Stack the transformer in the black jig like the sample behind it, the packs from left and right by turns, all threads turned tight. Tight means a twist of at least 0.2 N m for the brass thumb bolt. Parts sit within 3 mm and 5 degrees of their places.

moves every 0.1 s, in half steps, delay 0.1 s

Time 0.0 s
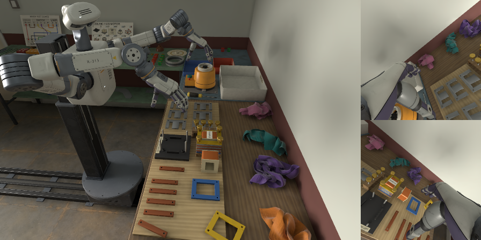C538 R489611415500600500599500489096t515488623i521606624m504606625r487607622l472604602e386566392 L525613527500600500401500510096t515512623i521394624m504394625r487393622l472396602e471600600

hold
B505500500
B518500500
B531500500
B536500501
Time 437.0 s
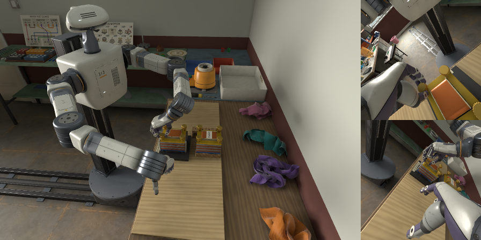C538 R480664374500600500511500599096t515490623i524603625m506605625r490540566l479539560e410615386 L478666437501600499596499471017t517469624i524438625m506437625r490457556l478458551e494618506

L499500497500400500500t500503500i500497500m499497500e555508587
L499500497499390502500t500505500i500496500m500495500e555494596
L499500497501390503500t499508500i500492500m500493499r500502503l500501501
L498500499501392503500t498506500i500492500m500495500r500502506l501502505
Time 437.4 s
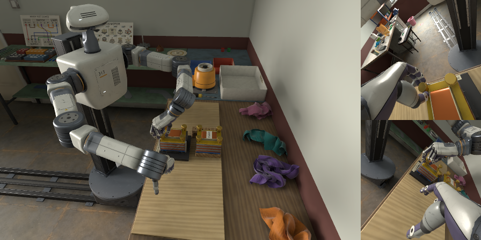C538 R480663374500600500511500599096t515490623i524603625m506605625r490540566l479539560e410614386 L478666437502600500597498524024t517472624i524434625m506433625r490457556l478458551e502618520

L498498499499398502500i500496500r500501504l500501504
L499498502499404502500r500501503l500501503e515436558
L499498502499414502500t499500500i500502500r500500502l500500502
L498498499497422501500e494412519
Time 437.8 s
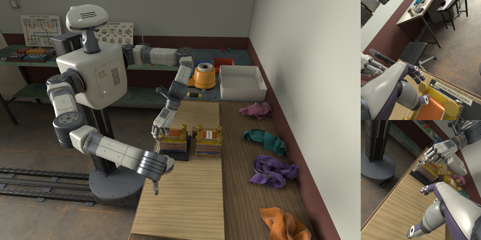C538 R480664374500600500511500599096t515490623i524603625m506605625r490540566l479539560e410614386 L478666437501600501557499582036t516478624i524427625m506428625r490459561l478460555e507611535

L498500499499428502500r500500502
L500500500499430502500r500500502l500500502e485442493
L500500500500428500500r500500502e495490491
L498500499500426500500r500500502e504532486
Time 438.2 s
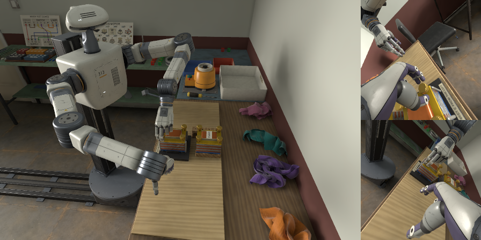C538 R480664374500600500511500599096t515490623i524603625m506605625r490540566l479539560e410614386 L478666437500600501508499600035t515478624i524429625m506428625r490459563l478460557e505595537

L501500498500420500500l501500501e505554476
L501500498500406500500r500501501
L501500498500396500500
L499498497501390498500r500500501l500501501
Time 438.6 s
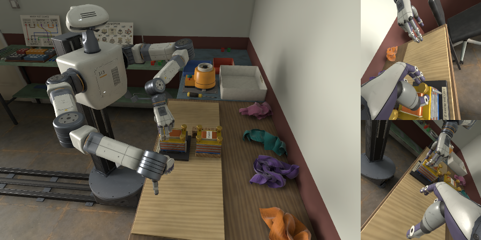C538 R480664374500600500511500599096t515490623i524603625m506605625r490540566l479539560e410614386 L478666437499600501444499583035t515478624i524429625m506428625r490460565l479460559e504602528

L501500498501392498500e458496413
L500500500501392498500
L500500500501392498500
L498500499502390501500
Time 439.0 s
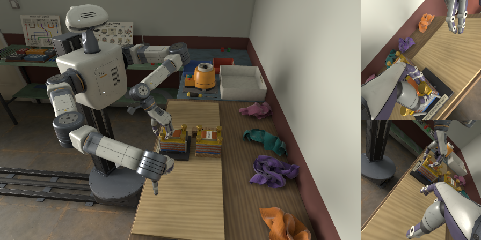C538 R480664374500600500511500599096t515490623i524603625m506605625r490540566l479539560e410614386 L478666437500600499405500531035t515478624i524429625m506428625r490460566l479461560e498602515

L498502499502390501500
L500502500502392501500e451524438
L499502502502414501500t500496501i500504501m500505500e458502452
L499500502500450500500
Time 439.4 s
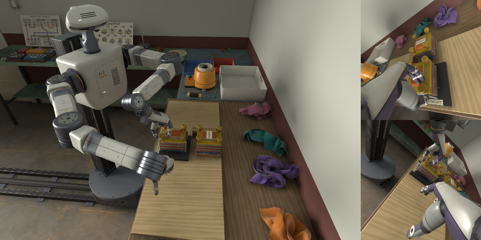C538 R480664374500600500511500599096t515490623i524603625m506605625r490540566l479539560e410614386 L478666437500600500411499455035t515478624i524429625m506428625r490460566l479461560e488608500

L500498500500482500500t500496500i500505500m500505500
L500500500500496500500t500494500i500507500m500505500
Lt500494500i500507500m500505500
Li500506500m500505500
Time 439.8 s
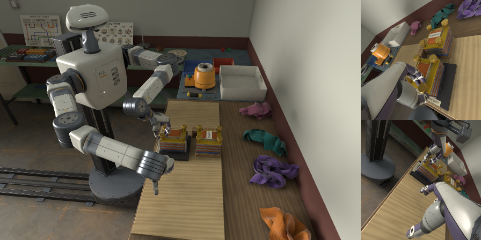C538 R480664374500600500511500599096t515490623i524603625m506605625r490540566l479539560e410614386 L478666437500600500423499436024t515473624i524434626m506434625r490460566l479461560e485608497

Lt500495499i499504499m500503499
L500500500500524500500t501484494i498509496m500508496r500500498l500499498e508488510
L501500498500564500500t503473489i497514494m499513494r500500497l501500497
L500500500500596500500t503470487i497516494m499514493l501499497e540482547
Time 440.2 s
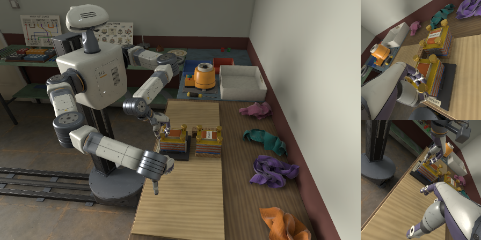C538 R480664374500600500511500599096t515490623i524603625m506605625r490540566l479539560e410614386 L478666437500600500420500440019t515471625i524437626m506437625r490460566l479461559e486607498

L500498500500608500500t503470488m500515494r500500497l501499497
L502498501500608500500i498516494m500514494r500500497
L502498501500606500500l500500498
L500498500500608500500r500500497l500500498
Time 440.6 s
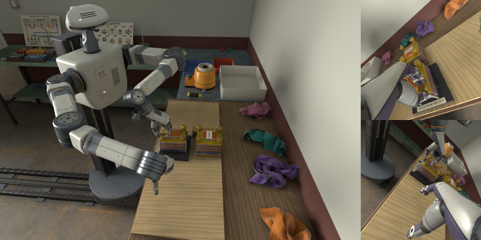C538 R480664374500600500511500599096t515490623i524603625m506605625r490540566l479539560e410614386 L478666437500600500400500508017t516470624i524438625m506438625r490460562l479460556e494603509

L503500499499608502500
L502500501499608502500r500500497l500499498e541504589
L502500501499608502500
L503500499500604500500
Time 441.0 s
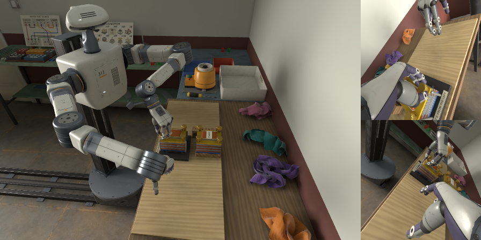C538 R480664374500600500511500599096t515490623i524603625m506605625r490540566l479539560e410614386 L478666437500600501442499581016t516470624i525439625m505438625r490460559l479459553e505604531

L503498499499592502500i496514495r500499498l500499498
L503498499499586502500
L503500499499582502500
L503500497499580502500t501470488r499499499
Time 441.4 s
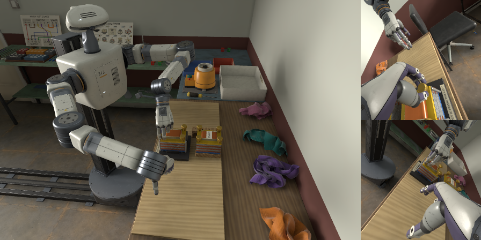C538 R480664374500600500511500599096t515490623i524603625m506605625r490540566l479539560e410614386 L478666437501600501505499600017t516470624i524439625m505438625r491459557l478458551e508608538

L503498497501580503500
L503500497501584503500
L502500496501590503500
L502500496502596501500
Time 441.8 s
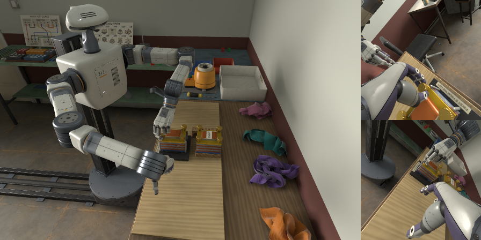C538 R480664374500600500511500599096t515490623i524603625m506605625r490540566l479539560e410614386 L478666437501600500559499581017t517470624i524438625m505438625r490458556l478458551e507618534

L502500496502604501500
L502500496501608503500t499471488i498516494r500499500
L502500496501610503500e449498400
L500500496502608501500e441478398
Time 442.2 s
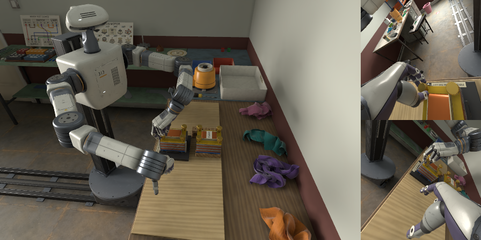C538 R480663374500600500511500599096t515490623i524603625m506605625r490540566l479539560e410614386 L478666437501600500596499529017t517469624i524438625m505438625r490458556l478458551e502623521

L499500497502604501500t499475490i497514495m500512494e437468403
L499498497502540501500t499489497i498506498m500505498
L499498497502458501500t500501500i500499500m500499500e524494535
L499500497502406501500t500503500i500497500m500497500
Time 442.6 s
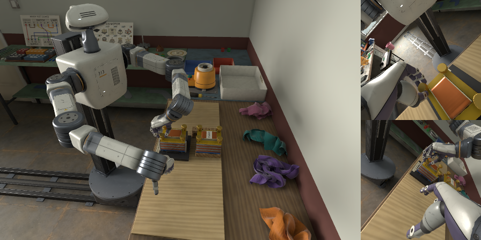C538 R479664374500600500511500599096t515490623i524603625m506605625r490540566l479539560e410614386 L478666437501600499597499475017t517470624i525438625m505437625r490458556l478458551e495618509

L499500497502392501500t500505500i500496500m500496500e554496593
L499500497502390501500t500508500i500491500m500492500r500502503l500501503
L498498499499390502500t499506500i499491500m501494500r500502506
L497496501498396504500i498494500r500500505l501502506e530468579
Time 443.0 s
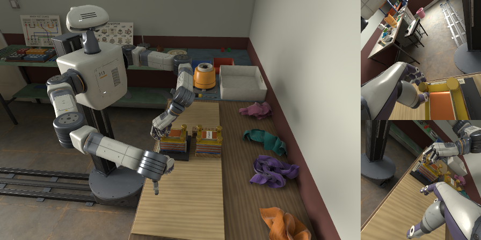C538 R480664374500600500511500599096t515490623i524603625m506605625r490540566l479539560e410615386 L479667437502600501592498538027t516474624i526433626m505432625r490458557l478458551e503618523

L498498504499404502500t499501500i498499500r500500503e517438563
L499500502499410502500i499502500r500500502l500500503
L498500499499420502500r500500502l500500502e496420523
L499498497499428502500r500500502l500500502
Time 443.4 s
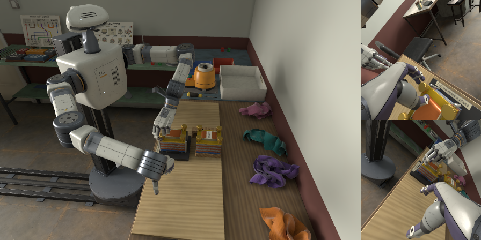C538 R480664374500600500511500599096t515490623i524603625m506605625r490540566l479539560e410615386 L478666437501600501547499588035t515478624i524428626m506429625r490459562l479460557e507607536

L498500499500430500500r500500502l501501502e485432495
L497502501500430500500r500500502e494482493
L500500500500428500500e503528488
L501500498500422500500r500501501e506552481
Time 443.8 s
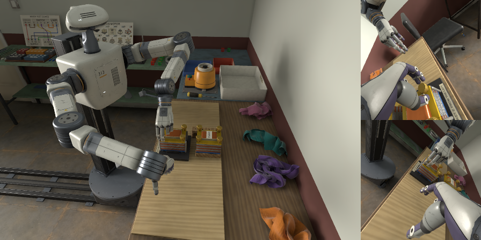C538 R479664374500600500511500599096t515490623i524603625m506605625r490540566l479539560e410614386 L478666437500600501498499600035t515478624i524429626m506429625r490459565l479461559e505595536

L502500496500408500500r500501501
L501500498498398499500
L499498497498390499500
L499498497500390500500
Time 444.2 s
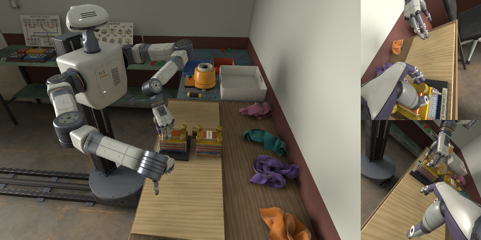C538 R480664374500600500511500599096t515490623i524603625m506605625r490540566l479539560e410614386 L478666437499600500433500574035t515478624i524429626m506429625r490460566l479461559e503602525

L501500498503390499500e453500410
L502502501503392499500
L500500500503392499500e453530424
L497500501502392501500
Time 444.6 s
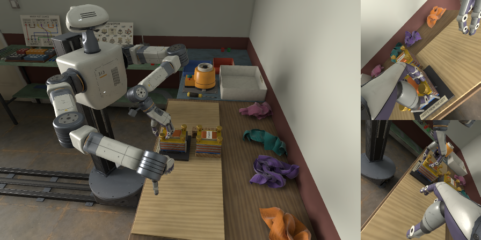C538 R480664374500600500511500599096t515490623i524603625m506605625r490540566l479539560e410614386 L478666437500600499401500515035t515478624i524429626m506429625r490460566l479461559e496603511

L497502501502392501500e453530439
L500502500503406499500t500495500i500506500m500505500e454500451
L500500500501444498500
L500498500500476500500i500506500m500505500
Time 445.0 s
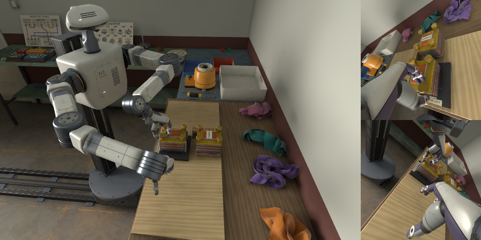C538 R480664374500600500511500599096t515490623i524603625m506605625r490540566l479539560e410614386 L478666437500600500420500440030t515476624i524432626m506431625r490460566l479461559e485608498

Lt500496500i500506500m500505500
Lt499496500i500506500m500505500
Li500506500m500505500
Lt500497499i499503499m500502499
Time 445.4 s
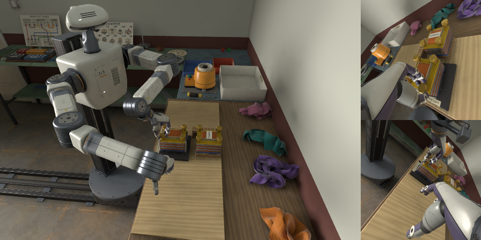C538 R480664374500600500511500599096t515490623i524603625m506605625r490540566l479539560e410614386 L478666437500600500423499436022t515473624i524437626m506436625r490460566l479461559e485608497

L498502499500514500500t502485496i498508497m500506497r500499498l500500498
L498502499500548500500t503474490i498513494m499512494r500500497e517480521
L500500500500578500500t503470488i498516493m499514493l501500497e533480539
L500500500500590500500i497517494m499515494r500500497e540492547
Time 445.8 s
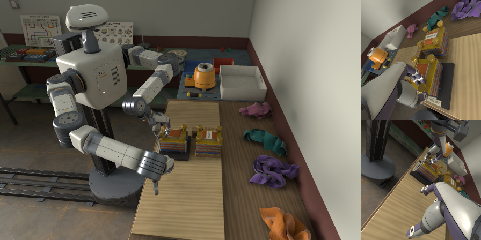C538 R480664374500600500511500599096t515490623i524603625m506605625r490540566l479539560e410614386 L478666437499600500415500447018t516470624i524438626m506437625r490460564l479461558e487606499

L500500500500592500500m500514494r500500497l501499497
L502500501500592500500t502473490i497516495m500513495
L502500501500592500500t501480493i498513496m500509496r500500497l500500498
L500500500500590500500t501478492m500510496l500500498e542490572
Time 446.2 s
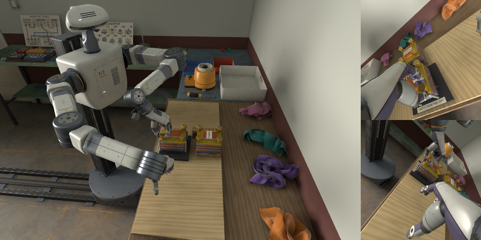C538 R480664374500600500511500599096t515490623i524603625m506605625r490540566l479539560e410614386 L478666437500600500400500510017t516470624i523438626m506438625r490460561l479460555e495604510

L500500500500592500500t501475491i498514495m500511495r500499497l500500498
L502500501499590502500t502472489i498516494m500513494l500499498e536498576
L502500501499592502500t502471488i498517493r500499498
L501500498500592500500l500499499
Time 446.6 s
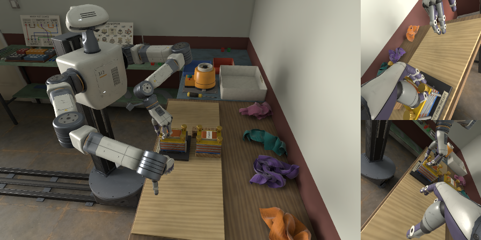C538 R480664374500600500511500599096t515490623i524603625m506605625r490540566l479539560e410614386 L478666437500600501433499574017t516470624i524439626m506438625r490459558l479460552e504603528

L501500498500590500500r499499499l500499499
L501500498499588502500t501472489i496515494e514508546
L503500499499584502500l500499499
L503500499500582500500t502470488r500499499
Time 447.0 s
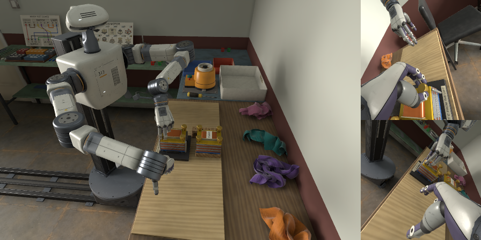C538 R480664374500600500511500599096t515490623i524603625m506605625r490540566l479539560e410614386 L478666437500600501490499599017t516470624i525439625m506438625r490458557l478459551e507606538

L503500499500580500500i497516494
L503500499500582500500r500499499e501562487
L501500498500586500500
L501500498500590500500
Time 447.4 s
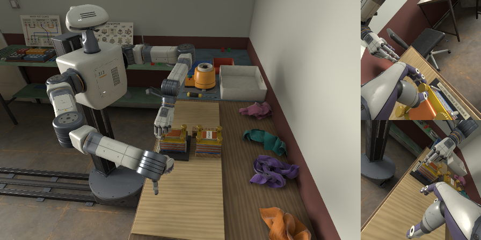C538 R480663374500600500511500599096t515490623i524603625m506605625r490540566l479539560e410614386 L478666437501600501539499592017t516470624i524439625m506438625r490458556l478458551e508612538

L501500498502592501500
L501500498502594501500
L501500498502594501500e467510419
L501500498502592501500
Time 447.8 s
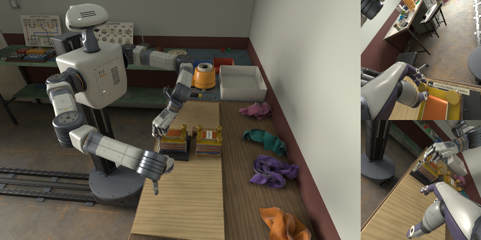C538 R480664374500600500511500599096t515490623i524603625m506605625r490540566l479539560e410614386 L478666437501600500586499550017t517470624i525439626m506438625r490457556l478458551e505622527

L501500498502592501500
L501500498502594501500e447480414
L499500497503592499500t500474490i497515494m500512495e442466416
L499500497503536499500t500488497i498507498m500505498
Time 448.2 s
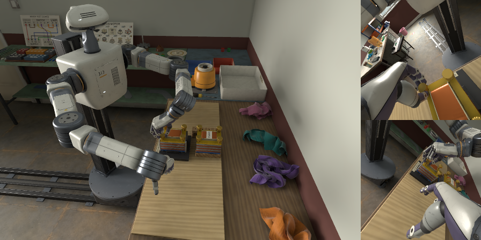C538 R480664374500600500511500599096t515490623i524603625m506605625r490540566l479539560e410614386 L478666437500600499599500487017t517470624i525439626m506438625r490457556l478458551e496621510

L501500498503460499500t500501500i500499500m500499500e523494532
L500500500500408500500t500503500i500498500m499498500
L500500500500392500500t500504500i500496500m500496500
L500500500502390501500t499508500i500491500m500492500r500502502l500501501e550494598
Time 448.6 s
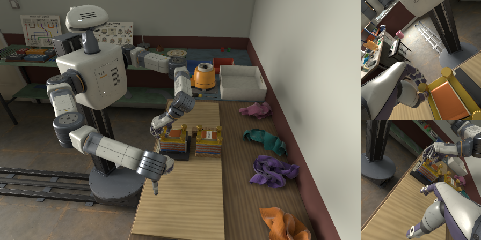C538 R480664374500600500511500599096t515490623i524603625m506605625r490540566l479539560e410615386 L478666437501600500600499499021t517472624i525436626m506435625r490457556l478458551e498618513

L498500499502390501500t499506500i499491499r500502506l501502505
L497500501500396500500t498503500i499495499m500496500r500500505l500502504e529462577
L497502503499404502500r500501504l501502504e519444564
L499500502499410502500i499501500r500500502l500501505
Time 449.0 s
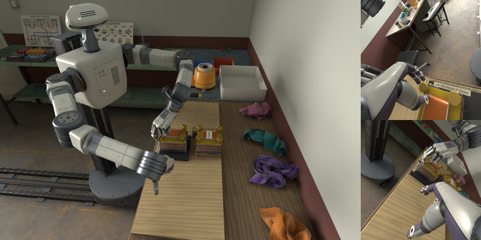C538 R480664374500600500511500599096t515490623i524603625m506605625r490540566l479539560e410615386 L478667437501600501567499574036t516478624i524427625m506428625r490459561l478460555e507611534

L498498499499420502500r500500502e496418523
L498498499498426499500r500500502
L498498499500430500500r500500502e485432495
L497500501500430500500r500500502e493478492
